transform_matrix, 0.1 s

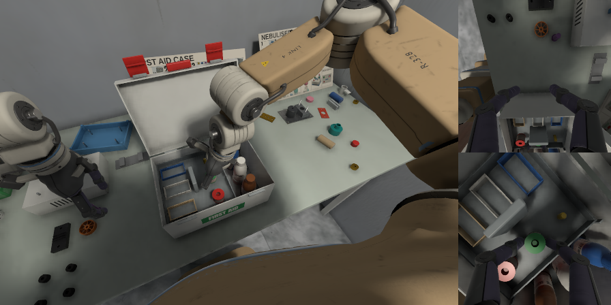R 360 -83 96, 20 18 -96, 69 -72 1, 35, tips 0 -25 145, 0 26 147. L 357 179 173, 0 0 -100, 100 0 0, 49, tips 0 33 146, 0 -32 146. Base. Camera 88 -28 566, 56 -23 -79, -38 -92 0
right matrix: 0.693 0.692 0.203 0.360 0.668 -0.722 0.181 -0.083 0.272 0.010 -0.962 0.096; gripper: 0.035; thumb: 0.000 -0.025 0.145; index: 0.000 0.026 0.147
left matrix: -0.005 1.000 0.002 0.357 1.000 0.005 0.000 0.179 0.000 0.002 -1.000 0.173; gripper: 0.049; thumb: 0.000 0.033 0.146; index: 0.000 -0.032 0.146
base: 0.000 0.000 0.000

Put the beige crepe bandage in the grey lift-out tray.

right gripper: 0.039; thumb: 0.000 -0.028 0.146; index: 0.000 0.028 0.147
left matrix: -0.005 1.000 0.002 0.357 1.000 0.005 0.001 0.179 0.001 0.002 -1.000 0.173; index: 0.000 -0.033 0.146
